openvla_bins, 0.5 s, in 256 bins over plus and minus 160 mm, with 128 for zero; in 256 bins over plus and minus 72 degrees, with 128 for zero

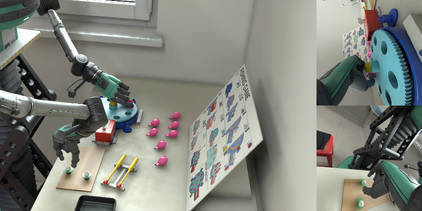R -260 156 1116, -5 86 51, -81 -33 48, 20, tips 15 22 125, 15 71 126, 6 44 74, -10 40 66, -21 39 60. L -109 -12 1424, 72 41 56, -41 -39 82, 10, tips 15 -30 124, 15 -65 125, 6 -45 63, -10 -43 56, -22 -41 51. Base. Camera 1549, 5 -86 -51

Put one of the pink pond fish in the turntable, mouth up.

128 128 128 128 128 128 54 128 128 128 128 128 128 128 128 128 128 128 128 128 128 128 128 128 128 128 129 127 0 127 132 129 128 124 129 128 128 128 128 128 128 128 128 128 128 128 128
